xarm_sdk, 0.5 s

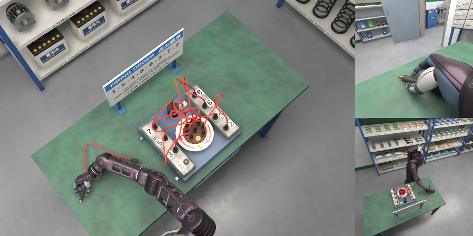R 586 -25 17, -34 64 -69, 88 47 0, 9, tips 12 24 104, 13 56 105, 6 36 62, -8 34 55, -18 33 50. Base. Camera 61 12 1744, 20 -32 -93, -83 -56 1
arm.set_servo_cartesian([585.7, -25.5, 16.6, -179.8, -46.3, 117.7])
arm.set_gripper_position(100)
arm.move_thumb(12.5, 24.0, 104.4)
arm.move_index(13.0, 55.7, 105.2)
arm.move_middle(5.6, 36.3, 61.9)
arm.move_ring(-8.4, 34.0, 55.2)
arm.move_little(-17.9, 32.8, 49.8)
base.move(0.0, 0.0, 0.0)

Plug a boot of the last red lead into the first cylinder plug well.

arm.set_servo_cartesian([585.0, -25.1, 11.0, -179.8, -46.3, 117.7])
arm.set_gripper_position(43)
arm.move_thumb(12.8, 27.7, 104.4)
arm.move_index(13.0, 51.3, 105.4)
arm.move_middle(5.6, 36.3, 61.3)
arm.move_ring(-8.4, 34.1, 54.7)
arm.move_little(-17.7, 32.9, 49.6)
base.move(-0.2, 0.1, 0.0)
